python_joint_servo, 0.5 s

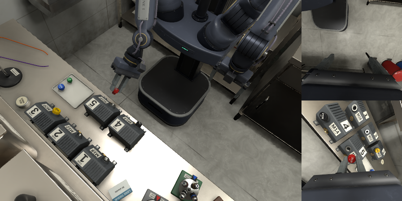R joints -35 53 -12 97 -93 25 -133, 595 -1 119, 68 -1 -74, 64 -48 60, 24. L joints 2 4 -15 125 -25 49 -1, 316 325 164, 0 0 -100, 0 100 0, 110. Torso joints 467. Camera 893 351 840, -42 -26 -87, -64 77 8
right.servo_j([-0.607, 0.930, -0.201, 1.689, -1.623, 0.442, -2.317])
right.gripper.move(0.024)
left.servo_j([0.035, 0.063, -0.270, 2.173, -0.431, 0.847, -0.026])
left.gripper.move(0.110)
torso.move(0.467)

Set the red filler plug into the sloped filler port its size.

right.servo_j([-0.658, 0.984, -0.224, 1.686, -1.744, 0.458, -2.297])
right.gripper.move(0.000)
left.servo_j([0.036, 0.063, -0.270, 2.174, -0.430, 0.846, -0.027])
